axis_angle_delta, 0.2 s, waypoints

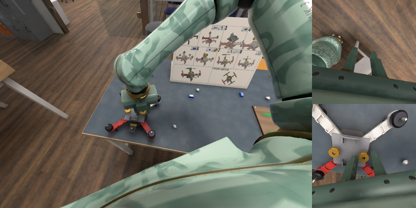R 367 -44 65, -1 0 -100, -11 -99 0, 32. L 437 519 121, 0 0 -100, 100 3 0, 31. Base. Head -20 57. Camera 157 -23 438, 51 -19 -84, -34 -94 0

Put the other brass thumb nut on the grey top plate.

right position: 0.0 0.1 -0.1; rotation: 0.00 0.00 1.00 18.5
left position: 0.0 0.0 0.1; rotation: -0.48 0.24 -0.84 0.7
base: 0.0 0.0 0.0
